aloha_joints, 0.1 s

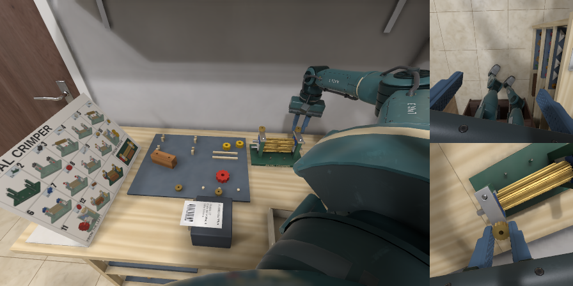R joints 84 85 -103 53 -78 75 -155, 327 -711 132, 0 1 -100, 85 52 1, 22. L joints 104 76 -89 121 -80 101 -105, 360 329 298, 0 0 -100, 49 -87 0, 110. Torso joints 500. Base. Head -42 41. Camera 92 -57 586, 56 -51 -66, -67 -74 0
[1.807, 1.334, -1.546, 2.113, -1.392, 1.757, -1.835, 1.00, 1.459, 1.485, -1.789, 0.926, -1.369, 1.303, -2.702, 0.20, 0.500, 0.000, 0.000, 0.000, -0.733, 0.715]

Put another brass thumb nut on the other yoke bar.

[1.807, 1.333, -1.546, 2.112, -1.392, 1.757, -1.835, 1.00, 1.440, 1.488, -1.765, 0.932, -1.375, 1.301, -2.193, 0.00, 0.500, 0.000, 0.000, 0.000, -0.733, 0.715]
